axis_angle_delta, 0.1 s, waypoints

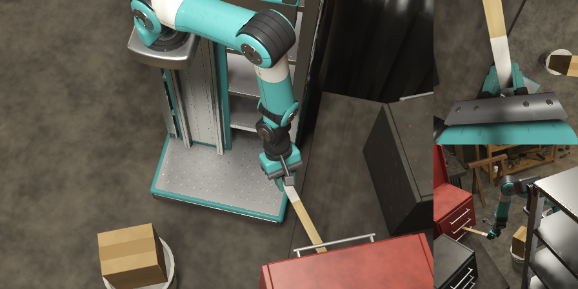R 478 271 117, 37 28 -89, 61 -79 0, 23. Camera 1045 300 1590, -39 -14 -91, -24 97 -5

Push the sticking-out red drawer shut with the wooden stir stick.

position: -1.0 -0.4 -0.1; rotation: 0.13 -0.08 0.99 4.5; gripper: 0.0
